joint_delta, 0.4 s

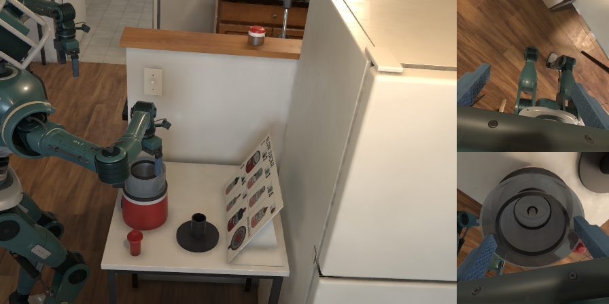R joints 106 73 -103 123 -85 90 32, 369 -308 230, 0 0 -100, 29 -96 0, 106. L joints 133 48 -96 122 -53 97 -106, 311 167 401, 0 0 -100, 0 -100 0, 110. Torso joints 399. Base. Camera -308 -1553 1260, 53 64 -56, 80 -59 9

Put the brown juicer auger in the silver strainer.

R575583513562485517639460 L500500500499500501499500
